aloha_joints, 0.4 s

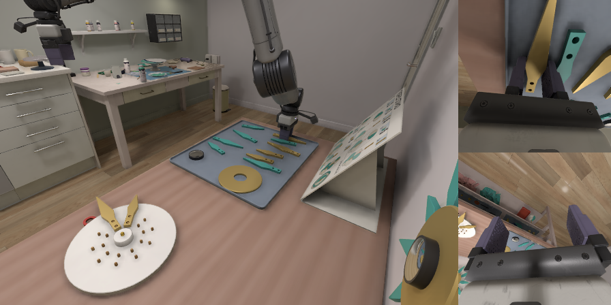R joints 72 22 -93 83 -105 78 -117, 553 -81 319, 0 0 -100, 0 -100 0, 94. L joints -15 16 -119 75 -22 -71 -100, -262 81 19, 0 0 -100, 74 67 0, 28. Torso joints 701. Base. Camera 188 863 451, -21 -83 -52, -97 23 2
[-0.265, 0.274, -2.076, 1.317, -0.387, -1.232, -1.751, 0.30, 1.259, 0.391, -1.629, 1.446, -1.840, 1.363, -2.048, 1.00, 0.701, 0.000, 0.000, 0.000]

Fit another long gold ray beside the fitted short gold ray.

[-0.265, 0.285, -2.078, 1.347, -0.389, -1.253, -1.757, 0.00, 1.259, 0.390, -1.629, 1.446, -1.840, 1.363, -2.048, 1.00, 0.701, 0.000, 0.000, 0.000]
